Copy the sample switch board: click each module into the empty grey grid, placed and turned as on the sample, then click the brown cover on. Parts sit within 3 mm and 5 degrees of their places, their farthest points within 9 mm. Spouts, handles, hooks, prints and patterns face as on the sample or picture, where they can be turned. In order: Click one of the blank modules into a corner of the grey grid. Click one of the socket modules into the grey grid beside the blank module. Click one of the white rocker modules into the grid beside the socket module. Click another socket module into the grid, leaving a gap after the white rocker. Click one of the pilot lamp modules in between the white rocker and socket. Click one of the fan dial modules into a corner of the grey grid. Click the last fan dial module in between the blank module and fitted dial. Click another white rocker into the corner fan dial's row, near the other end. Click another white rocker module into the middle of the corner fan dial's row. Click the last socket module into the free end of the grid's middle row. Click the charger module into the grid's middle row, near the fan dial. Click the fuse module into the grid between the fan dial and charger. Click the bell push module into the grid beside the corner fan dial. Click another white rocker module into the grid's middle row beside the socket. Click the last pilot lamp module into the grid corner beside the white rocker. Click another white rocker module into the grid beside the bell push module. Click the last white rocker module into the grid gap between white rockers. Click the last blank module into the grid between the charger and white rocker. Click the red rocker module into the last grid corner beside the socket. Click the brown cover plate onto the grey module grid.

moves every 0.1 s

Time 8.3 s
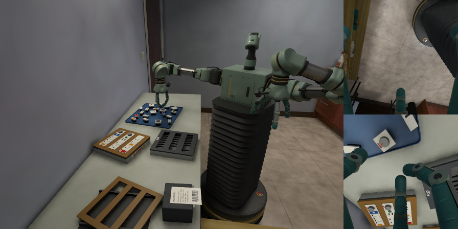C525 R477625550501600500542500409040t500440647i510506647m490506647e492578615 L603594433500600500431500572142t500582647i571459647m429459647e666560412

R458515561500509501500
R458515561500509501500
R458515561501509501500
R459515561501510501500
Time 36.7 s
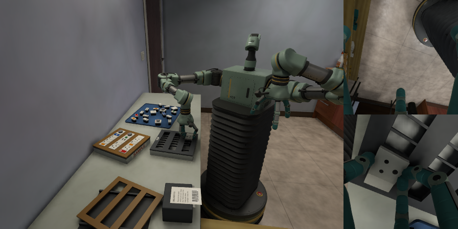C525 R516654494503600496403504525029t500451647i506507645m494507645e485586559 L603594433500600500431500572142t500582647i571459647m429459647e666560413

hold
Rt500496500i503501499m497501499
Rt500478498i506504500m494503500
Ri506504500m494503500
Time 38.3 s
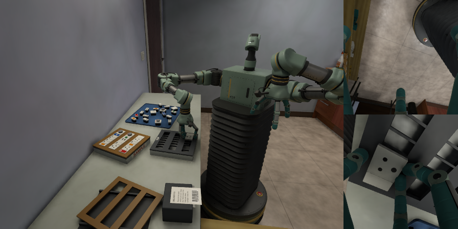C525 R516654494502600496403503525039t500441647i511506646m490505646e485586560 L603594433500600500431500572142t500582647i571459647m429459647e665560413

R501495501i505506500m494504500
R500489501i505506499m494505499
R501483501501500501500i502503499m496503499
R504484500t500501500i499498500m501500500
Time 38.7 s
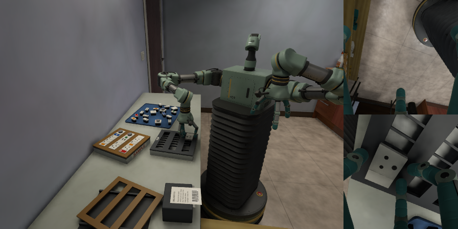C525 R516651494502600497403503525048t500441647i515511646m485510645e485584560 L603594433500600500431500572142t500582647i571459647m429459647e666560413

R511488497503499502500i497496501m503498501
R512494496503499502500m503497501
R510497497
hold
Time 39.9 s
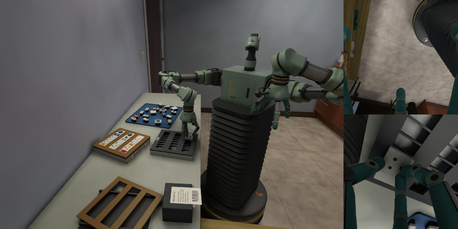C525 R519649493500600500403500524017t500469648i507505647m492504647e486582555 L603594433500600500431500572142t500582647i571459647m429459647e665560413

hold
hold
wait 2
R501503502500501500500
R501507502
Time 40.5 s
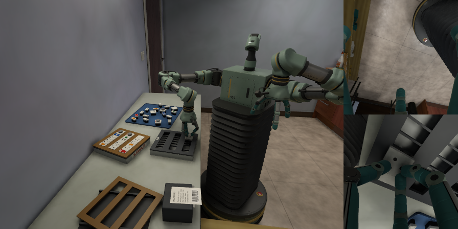C525 R519649493500600500403500525012t500475646i507505647m492504647e486582555 L603594433500600500431500572142t500582647i571459647m429459647e665560413

R502511502
R501513502
R501517502
R502522502i500499500m501500500
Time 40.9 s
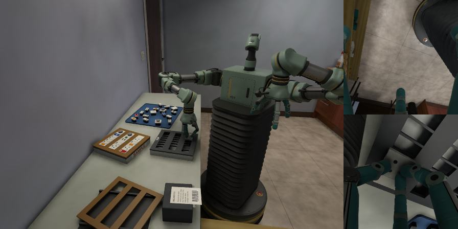C525 R520651493500600499403500525012t500475646i507504646m492504646e486583555 L604594433500600500431500572142t500582647i571459647m429459647e665560413

R502523503501500500500
Rt500501501m502500501
R501521503
Rt500500502
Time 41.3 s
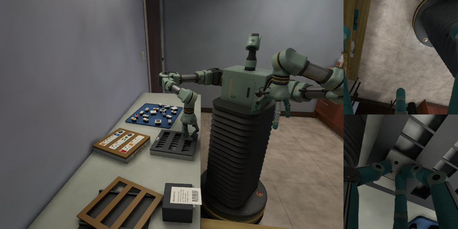C525 R520652493500600498403500525010t500477646i507506646m494504645e486584555 L604594434500600500431500572142t500582647i571459647m429459647e665560413

R500521503t500499503
hold
R500514503
R500502503
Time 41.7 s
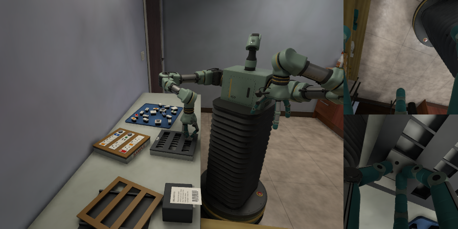C525 R520652493501600499403501525010t500478646i507507646m495504646e486584555 L604594433500600500431500572142t500582647i571459647m429459647e665560413

R496488507t500496500
R490474514t500494500
R480466526500501501500t500494499
R470470539500502501500t500499500
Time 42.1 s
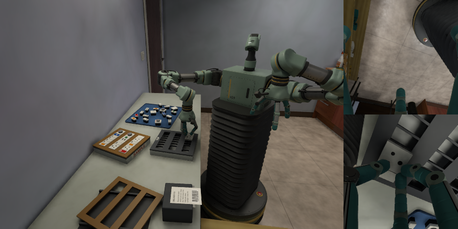C525 R517647496501600500403500526014t500472647i508504647m494504647e485580559 L603594433500600501431500572142t500582647i571459647m429459647e665560413

R462482549500503501500t500502500
R456492553t500503500
R453497554500502500500t500502500
R453499554500502500500
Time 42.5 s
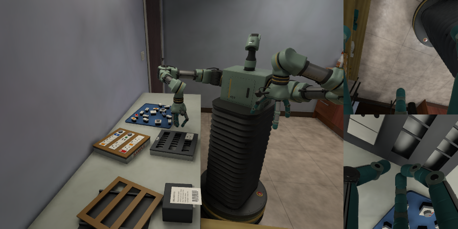C525 R504642511500600500404500528012t500475647i508504647m494504647e484577578 L603594433500600500431500572142t500582647i571459647m429459647e666560413

R453499555500503500500
R454499555
R454499556500503501500
R454499555501503501500
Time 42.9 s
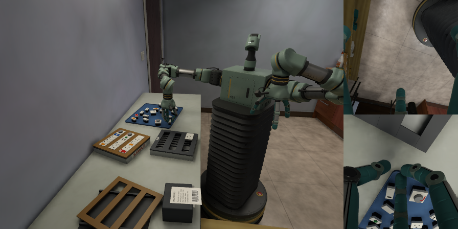C525 R488642528500600500405500531012t500475647i508504647m494504647e486577599 L603594433500600500431500572142t500582647i571459647m429459647e665560413

R454499555501503501500
R454499555501503500500
R454499555
R454499555500503500500
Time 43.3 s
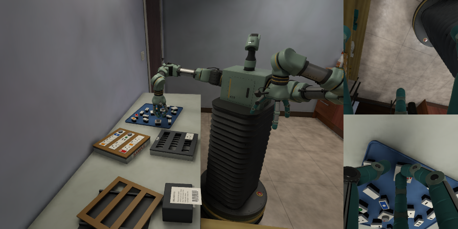C525 R473642545500600500406500534012t500475647i508504647m494504647e491579613 L603594433500600500431500572142t500582647i571459647m429459647e665560413

R454499555
R454499554500503501500
R454498554
R454499554501503501500
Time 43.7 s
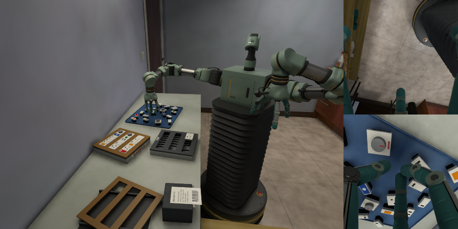C525 R457643562500600500407500536012t500475647i508504647m494504647e495581622 L603594434500600500431500572142t500582647i571459647m429459647e665560413

R455502554
R457508552501503500500
R464516544
R475522532
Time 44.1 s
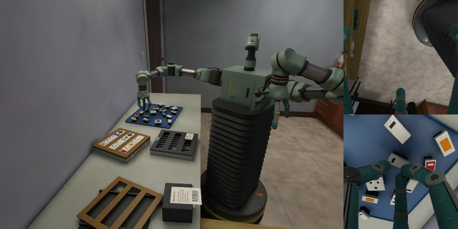C525 R443645578501600500408501539012t500475647i508504647m494504647e496582624 L603594433500600500431500572142t500582647i571459647m429459647e665560413

R486520518
R495513508
hold
hold
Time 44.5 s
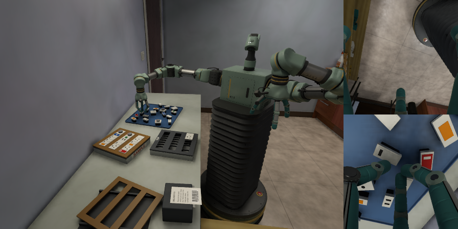C525 R439651583500600500408500539012t500475647i508504647m494504647e496584624 L603594434500600500431500572142t500582647i571459647m429459647e665560413

hold
R501498500
hold
Rt500485501i502502500m496502500
Rt500481502m496502499
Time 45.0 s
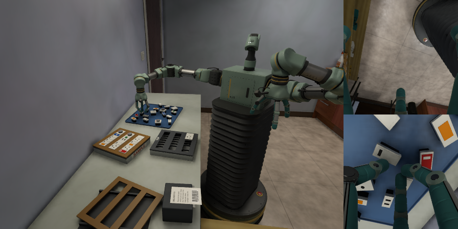C525 R439651583500600501408500539019t500467647i509505647m492505647e496584624 L603594434500600500431500572142t500582647i571459647m429459647e665560413

Rt500481502
Rt500481500
Rt500483498
hold
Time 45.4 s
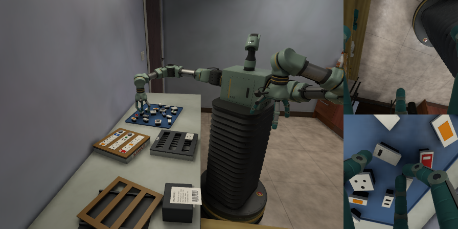C525 R439651583500600501408500539037t500444647i510506647m490506646e496584624 L603594434500600500431500572142t500582647i571459647m429459647e665560413

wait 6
R502498499
hold
R503498499
hold
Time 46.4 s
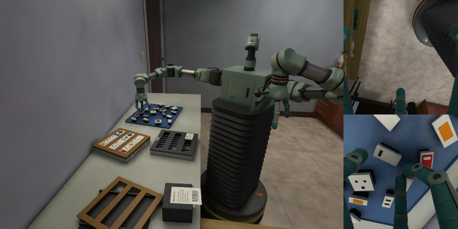C525 R439651583500600501408500539040t500441647i510506647m490506646e496584624 L603594434500600500431500572142t500582647i571459647m429459647e665560413

R502498500
hold
hold
R501508500499500501500
R501517499499499501500
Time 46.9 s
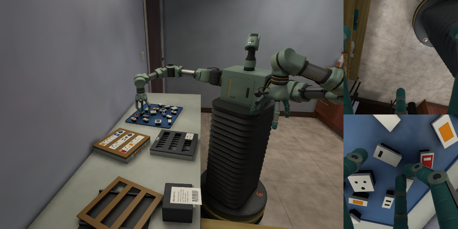C525 R439652582500600500408500539040t500441647i510506647m490506646e496584624 L603594433500600500431500572142t500582647i571459647m429459647e665560413

R501523500
R501522500
R501515500
hold
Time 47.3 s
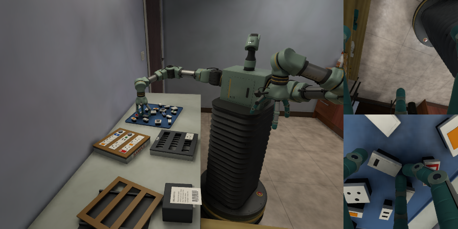C525 R439659582500600500408500539040t500441647i510506647m490506646e496586623 L603594434500600500431500572142t500582647i571459647m429459647e665560413

hold
hold
hold
Rt500521500i489494493m512493492
hold
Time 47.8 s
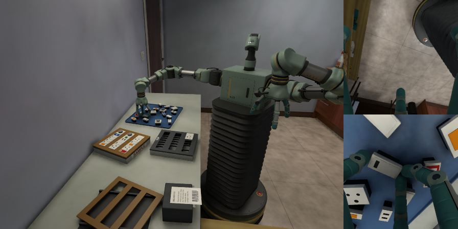C525 R439659582499600500408500539030t500448647i507505645m493505644e496586623 L603594434500600500431500572142t500582647i571459647m429459647e665560413

Rt500519500i490494493m511493493
Rt500523497i488491491m512491491
Rt500524495m511491491
Rt500523495m511490491
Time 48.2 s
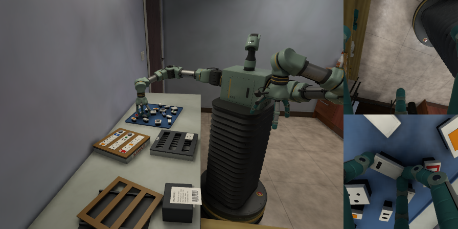C525 R439659582499600500408500539028t500451647i506507645m494507644e496586623 L603594433500600500431500572142t500582647i571459647m429459647e665560413

Rt500522496
Ri491490493m509490493
hold
hold
R501484500
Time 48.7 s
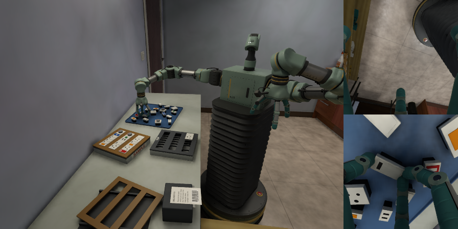C525 R439659582499600500408500539029t500452647i506507645m494507644e496586623 L603594434500600500431500572142t500582647i571459647m429459647e665560413

R502470499
R505455495500504500500
R510451490500508500500
R516461483500515500500
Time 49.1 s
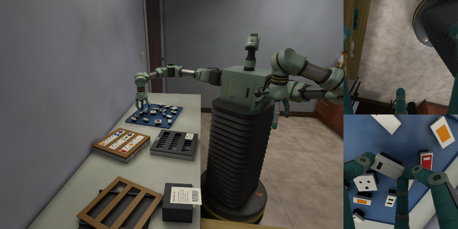C525 R440646581499600499410500543029t500452647i506507645m494507644e496583624 L603594434500600500431500572142t500582647i571459647m429459647e665560413

R521476477500520500500
R524489473500523500500
R525496470500525500500e497496494
R526498470500525500500
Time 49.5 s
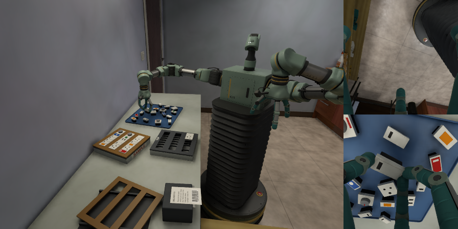C525 R448643572499600500423499564029t500452647i506507645m494507644e496582624 L603594433500600500431500572142t500582647i571459647m429459647e665560413

R527499469500526500500
R527499470500526500500
R527499470500526500500
R526499470500526500500
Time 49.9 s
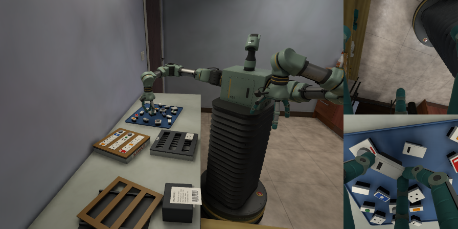C525 R456643563499600500444499583029t500452647i506507645m494507644e495581622 L603594433500600500431500572142t500582647i571459647m429459647e665560413

R526499470500526500500
R526499470500526500500
R527499470500526501500
R527499470500526501500
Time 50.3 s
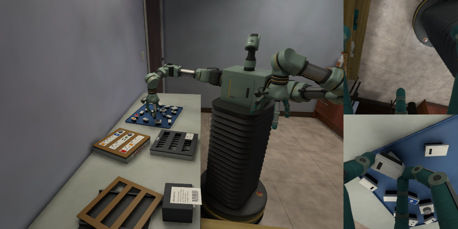C525 R464643553499600501470498595029t500452647i506507645m494507644e493581618 L603594433500600500431500572142t500582647i571459647m429459647e665560413

R527499470499526501500
R526499470499526500500
R526499470499526500500
R526499470500526500500
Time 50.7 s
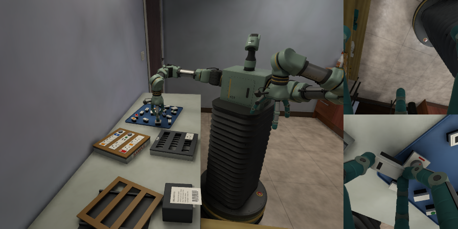C525 R472643544498600501498499600029t500452647i506507645m494507644e490582612 L603594433500600500431500572142t500582647i571459647m429459647e665560413

R527499470500526500500
R527499470500526500500
R526499470499526501500
R526500470500526501500e491499471
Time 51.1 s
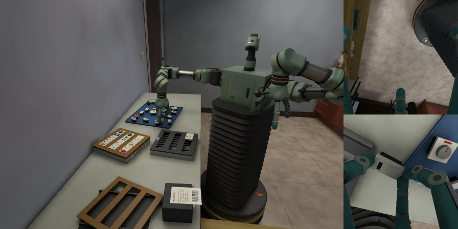C525 R481643534498600502526499596029t500452647i506507645m494507644e487582605 L603594433500600500431500572142t500582647i571459647m429459647e665560413

R526499470499527501500e491501468
R527499470500527500500e491502466
R526498470499526500500e493504467
R526500471500526500500
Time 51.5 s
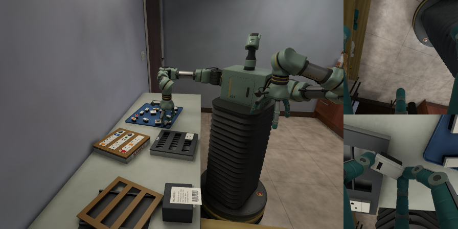C525 R489643524498600502553499585029t500452647i506507645m494507644e485582595 L603594433500600500431500572142t500582647i571459647m429459647e665560413

R526501471500526501500
R526499471500526501500
R526499470499526501500
R526500471499526501500
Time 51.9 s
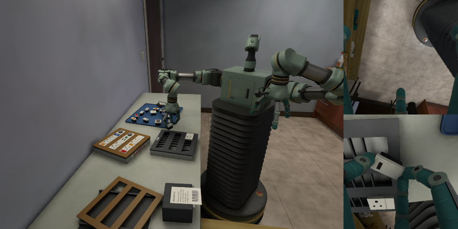C525 R497644515498600503575500566029t500452647i506507645m494507644e484584584 L603594433500600500431500572142t500582647i571459647m429459647e665561413

R526499471499526501500
R526499471499526500500
R526499471499526500500
R526499470499526500500
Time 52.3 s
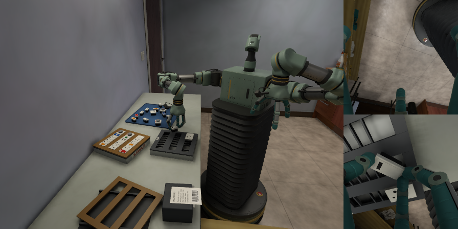C525 R505644506498600502590501543029t500452647i506507645m494507644e483587572 L603594433500600500431500572142t500582647i571459647m429459647e665560413

R526500470500526501500
R526500470500526501500
R526500471500526501500
R526499471499526501500
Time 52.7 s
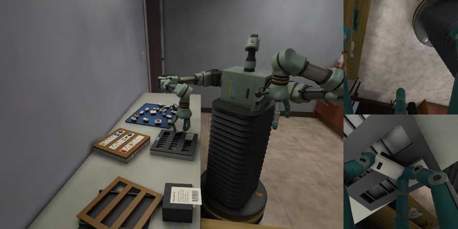C525 R514644496498600503599502515029t500452647i506507645m494507644e485590559 L603594433500600500431500572142t500582647i571459647m429459647e665560413

R526499471499526501500
R526499471499526501500
R525500472499525501500
R521500477499522500500
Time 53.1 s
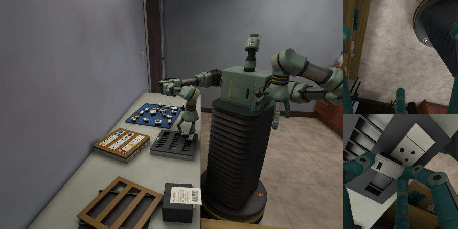C525 R522644487497600503599503487029t500452647i506507645m494507644e489592547 L603594433500600500431500572142t500582647i571459647m429459647e665560413

R517499482499517500500
R510499490
R505499496
R502499500500502500500
